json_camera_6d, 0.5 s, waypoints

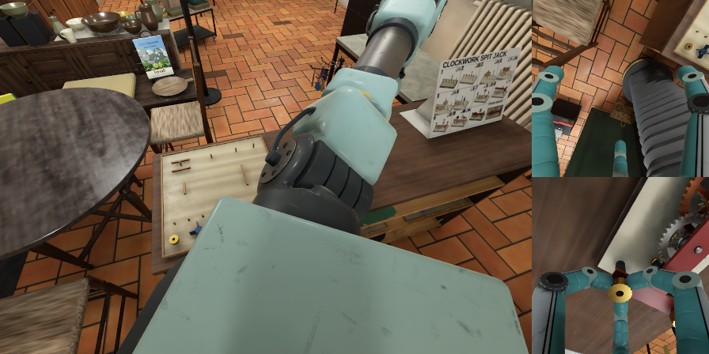R 345 -128 814, 0 60 80, -36 -74 56, 20, tips 0 -18 132, 16 8 132, -16 10 132. L -459 150 236, 0 60 80, 32 -76 57, 142, tips 0 82 147, 71 -41 147, -71 -41 147. Base. Head -71 53. Camera 654, 0 -60 -80
{"right": {"position": [0.345, -0.128, 0.814], "rotation": [-0.931, 0.290, -0.222, -0.365, -0.744, 0.560], "gripper": 0.020, "thumb": [0.000, -0.018, 0.132], "index": [0.016, 0.008, 0.132], "middle": [-0.016, 0.010, 0.132]}, "left": {"position": [-0.459, 0.150, 0.236], "rotation": [-0.946, -0.260, 0.195, 0.325, -0.755, 0.569], "gripper": 0.142, "thumb": [0.000, 0.082, 0.147], "index": [0.071, -0.041, 0.147], "middle": [-0.071, -0.041, 0.147]}, "base": [0.000, 0.000, 0.000], "head": [-1.239, 0.925]}

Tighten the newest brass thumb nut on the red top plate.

{"right": {"position": [0.345, -0.129, 0.814], "rotation": [-0.937, -0.280, 0.207, 0.348, -0.752, 0.560], "gripper": 0.005, "thumb": [0.000, -0.013, 0.129], "index": [0.006, 0.006, 0.127], "middle": [-0.007, 0.004, 0.126]}, "left": {"position": [-0.459, 0.150, 0.236], "rotation": [-0.946, -0.260, 0.194, 0.325, -0.756, 0.568], "gripper": 0.142, "thumb": [0.000, 0.082, 0.147], "index": [0.071, -0.041, 0.147], "middle": [-0.071, -0.041, 0.147]}, "base": [0.000, 0.000, 0.000], "head": [-1.239, 0.925]}
